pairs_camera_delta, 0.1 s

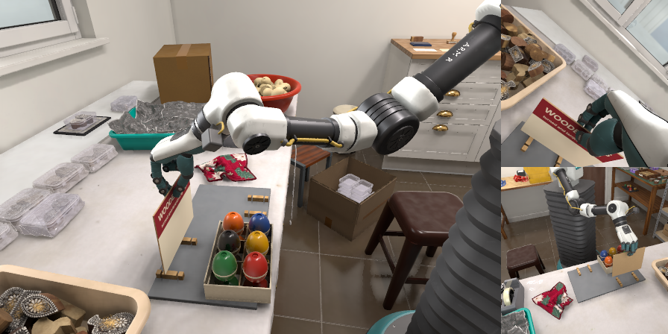R -151 46 588, -12 84 53, -99 -16 2, 0, tips 15 40 124, 23 53 125, 6 52 125, -10 40 60, -21 40 54. Base. Camera 546, -2 -85 -52

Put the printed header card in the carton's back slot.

position x=+47 y=-4 z=-8 rotation rx=-0.3 ry=-0.6 rz=-1.9 thumb thumb_x=+2 thumb_y=+16 thumb_z=-6 index index_x=-2 index_y=-7 index_z=-3 middle middle_x=-1 middle_y=-7 middle_z=-4 ring ring_x=+0 ring_y=+0 ring_z=-2 little little_x=+0 little_y=+0 little_z=-1 | base forward=+0 left=+0 turn_left=+0.0
